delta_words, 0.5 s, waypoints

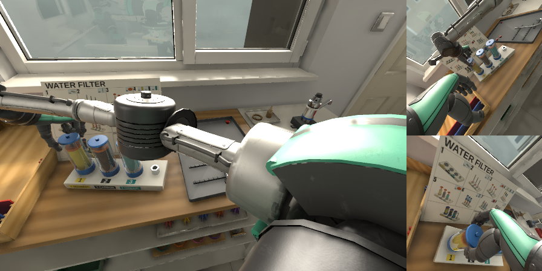R -395 368 397, 0 100 0, 28 0 96, 55, tips 14 11 124, 24 81 125, 6 81 125, -10 42 56, -22 41 51. L -438 280 130, 1 100 0, -16 0 -99, 50, tips 15 -14 124, 21 -79 125, 4 -79 125, -12 -80 122, -27 -82 109. Base. Head -45 37. Camera 542, 3 64 77, 100 -5 0

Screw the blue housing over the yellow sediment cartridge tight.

R right 2 down 1 ccw 42 open 6t501498500i500503500m501503500r500498508l500498506 L right 1 up 1 away 1 tipaway 0 open 1t500500500i500500500m500499500l500499500 B500500500
